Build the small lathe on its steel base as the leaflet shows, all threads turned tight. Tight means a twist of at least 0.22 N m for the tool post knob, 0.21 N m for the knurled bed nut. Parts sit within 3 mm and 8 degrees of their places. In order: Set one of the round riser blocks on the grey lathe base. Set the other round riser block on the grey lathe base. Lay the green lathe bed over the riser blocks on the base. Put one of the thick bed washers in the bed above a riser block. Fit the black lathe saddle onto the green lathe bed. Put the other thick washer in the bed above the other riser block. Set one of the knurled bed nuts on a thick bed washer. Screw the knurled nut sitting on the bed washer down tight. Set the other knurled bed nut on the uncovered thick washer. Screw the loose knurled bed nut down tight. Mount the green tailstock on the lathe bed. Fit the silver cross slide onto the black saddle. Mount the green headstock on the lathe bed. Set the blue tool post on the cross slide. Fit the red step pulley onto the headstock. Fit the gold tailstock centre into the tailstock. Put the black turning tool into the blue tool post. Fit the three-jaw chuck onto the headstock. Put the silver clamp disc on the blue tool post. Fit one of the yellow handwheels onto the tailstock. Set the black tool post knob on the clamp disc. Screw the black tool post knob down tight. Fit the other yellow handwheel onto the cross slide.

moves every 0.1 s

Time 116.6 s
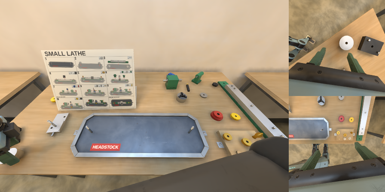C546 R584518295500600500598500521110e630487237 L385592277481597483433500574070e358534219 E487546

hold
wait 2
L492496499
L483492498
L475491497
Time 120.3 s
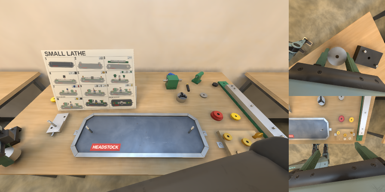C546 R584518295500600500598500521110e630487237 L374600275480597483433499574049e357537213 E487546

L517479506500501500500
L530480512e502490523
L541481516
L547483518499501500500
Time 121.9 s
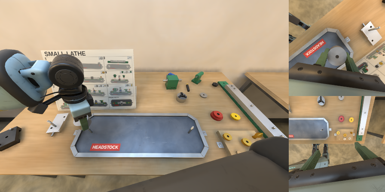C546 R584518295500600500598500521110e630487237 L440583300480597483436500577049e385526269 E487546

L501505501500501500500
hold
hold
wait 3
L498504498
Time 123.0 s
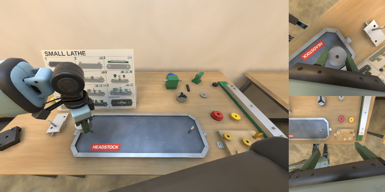C546 R584518295500600500598500521110e630487237 L439588299481597484437500577049e384529268 E487546

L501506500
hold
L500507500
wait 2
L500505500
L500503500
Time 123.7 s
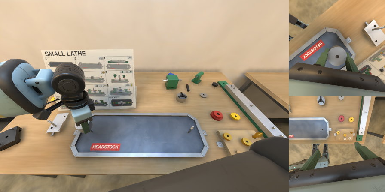C546 R584518295500600500598500521110e630487238 L439588299481597485437500578049e383529268 E487546

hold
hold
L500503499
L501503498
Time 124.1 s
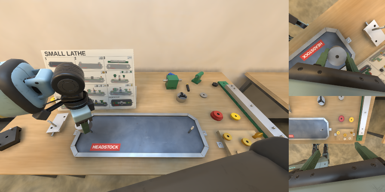C546 R584518295500600500598500521110e630487237 L439588299481597485437499577049e383529268 E487546

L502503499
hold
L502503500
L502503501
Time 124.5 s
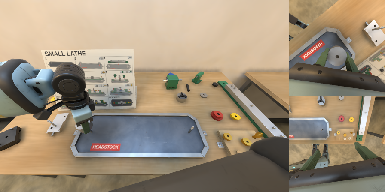C546 R584518295500600500598500521110e630487238 L439588299480597485437499577049e384529268 E487546

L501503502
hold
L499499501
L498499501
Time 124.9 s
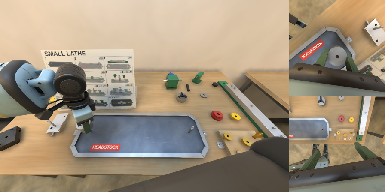C546 R584518295500600500598500521110e630487237 L439589300481597484437500577049e384530268 E487546

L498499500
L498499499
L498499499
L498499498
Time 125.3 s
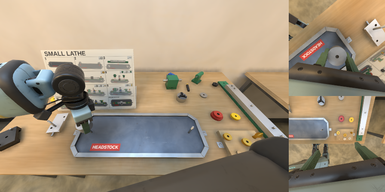C546 R584518295500600500598500521110e630487237 L439589299481597485437500577049e383530268 E487546

hold
L499499497
L499499498
L500499499
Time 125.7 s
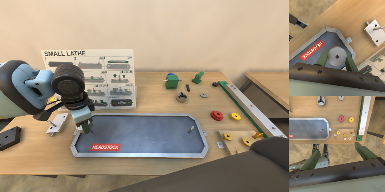C546 R584518295500600500598500521110e630487237 L439589299481597485437500577048e383530268 E487546

hold
hold
L500502500
L500504500
hold
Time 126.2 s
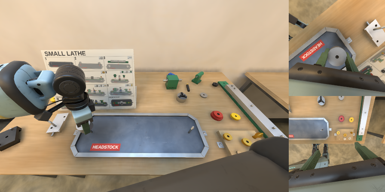C546 R584518295500600500598500521110e630487237 L439590299481597484437500577048e383530268 E487546

L500501500
hold
hold
L500506501
L500514501
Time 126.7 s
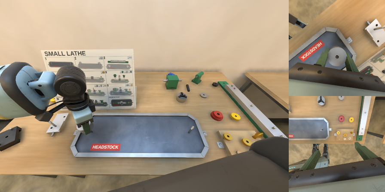C546 R584518295500600500598500521110e630487237 L439591299481597485437500577048e384531268 E487546

L500520500e500508501
L500521500e500507501
L500519500
L500516500
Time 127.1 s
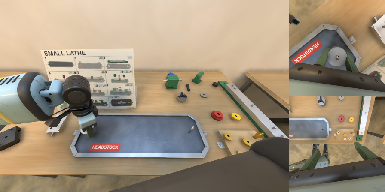C546 R584517294500600500598500521110e630486237 L439598299481597484437500578048e384534269 E487546

L500511500
L500507500
L500503500
hold
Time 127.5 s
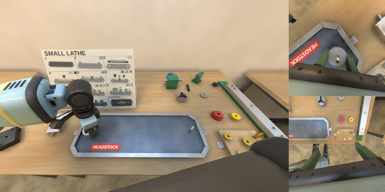C546 R584517294500600500598500521110e630486237 L439602299480597484437500578048e384536269 E487546

hold
L500502500
L500501500501500500517
hold
hold
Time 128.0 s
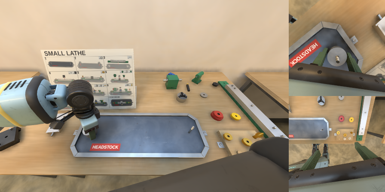C546 R584517294500600500598500521110e630486237 L439603299480597485437499578065e384536269 E487546

hold
L500498499
L500490499
L499479500501499499500
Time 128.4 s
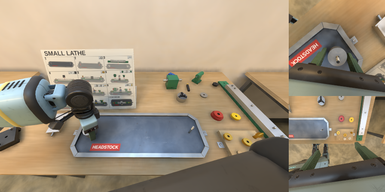C546 R584517294500600500598500521110e630486237 L439601299480597485437499578065e384535269 E487546

L496465500505496498500
L491456498510493496505e481477478
L486452497516489493500e473478466
L483450497519485491500e469482458
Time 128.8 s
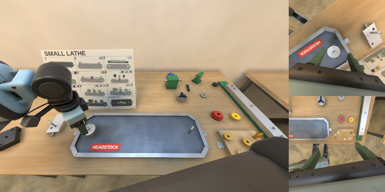C546 R584518295500600500598500521110e630487237 L435584299487599497429493570070e376527260 E487546

L481450496520484489500e469486451
L481449497520484487500e473489449
L482449497520484486500
L482451496518485486500
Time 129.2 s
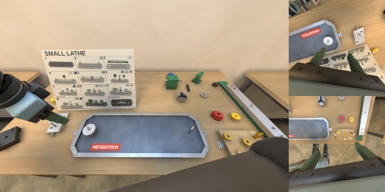C546 R584518294500600500598500521110e630487237 L428562297503597526413490548070e365522239 E487546

L483454497516486486500
L486461498513489487500
L490473498509492491500
L494484499505496495500
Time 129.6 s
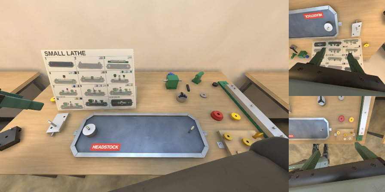C546 R584517294500600500598500521110e630487237 L422546296513588546405498531070e360523224 E487546

L498492500503498497500
hold
hold
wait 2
B501503498
